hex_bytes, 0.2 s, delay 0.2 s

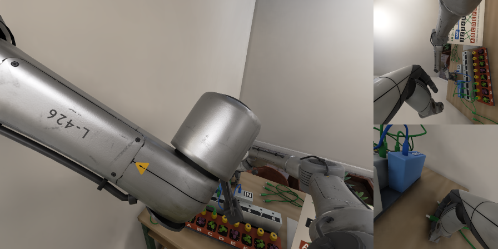R 254 734 632, -12 98 -17, -89 -3 45, 3, tips 17 36 122, 19 65 124, 7 47 80, -11 43 71. L 66 271 292, -33 80 49, -87 -5 -50, 14, tips 15 -29 134, 16 -73 136, 6 -46 80, -11 -44 71. Base. Head -28 28. Camera 736, 0 47 88, 100 0 0

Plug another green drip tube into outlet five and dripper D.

800800800800800800FFF80F8A97B782876A79D80A7FF7D68018047F0800800800800800800DC0800800800800800800800800800800800800800800800800800
